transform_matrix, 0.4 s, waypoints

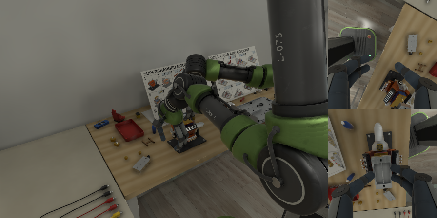R 395 -71 939, -3 0 -100, -94 35 3, 31, tips 0 -24 144, 12 25 146, -12 25 146. L 321 126 952, 0 0 -100, 100 -4 0, 51, tips 0 35 145, 12 -33 147, -12 -34 147. Base. Camera -36 601 1421, 55 -68 -50, -79 -61 -3
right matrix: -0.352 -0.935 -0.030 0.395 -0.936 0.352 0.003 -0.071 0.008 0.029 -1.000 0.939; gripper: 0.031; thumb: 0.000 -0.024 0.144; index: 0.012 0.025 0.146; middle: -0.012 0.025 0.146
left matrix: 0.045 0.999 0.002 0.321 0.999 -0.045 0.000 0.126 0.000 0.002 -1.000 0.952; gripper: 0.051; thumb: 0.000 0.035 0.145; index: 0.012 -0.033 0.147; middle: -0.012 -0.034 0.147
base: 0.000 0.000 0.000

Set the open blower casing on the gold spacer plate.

right matrix: -0.352 -0.936 -0.030 0.396 -0.936 0.352 0.002 -0.071 0.008 0.029 -1.000 0.933; gripper: 0.017; thumb: 0.000 0.002 0.134; index: 0.012 0.000 0.136; middle: -0.012 0.000 0.136
left matrix: 0.045 0.999 0.001 0.321 0.999 -0.045 0.000 0.126 0.000 0.001 -1.000 0.952; thumb: 0.000 0.034 0.145; index: 0.012 -0.033 0.146; middle: -0.012 -0.033 0.147
